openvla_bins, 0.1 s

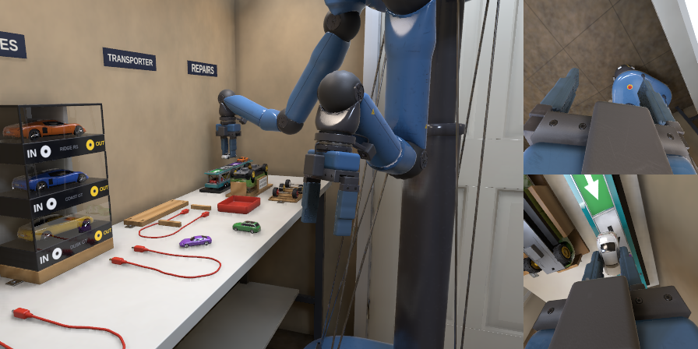R -135 -85 1658, 2 98 19, -84 -9 54, 29. L 109 82 699, -11 99 6, -41 -10 91, 94. Base. Camera 356, -1 -98 -19

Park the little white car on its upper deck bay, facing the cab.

126 130 127 128 117 126 62 128 128 128 128 128 128 255 128 128 128
